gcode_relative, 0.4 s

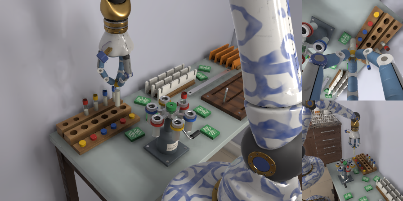R 503 -6 249, 1 0 -100, 100 -1 1, 12, tips 0 -14 146, 12 7 146, -12 7 146. Base. Camera -12 408 653, 55 -60 -58, -71 -70 5

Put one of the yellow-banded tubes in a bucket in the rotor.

G91 G1 X-81.3 Y-29.6 Z22.3 A0.0 B0.0 C0.0 S0.0
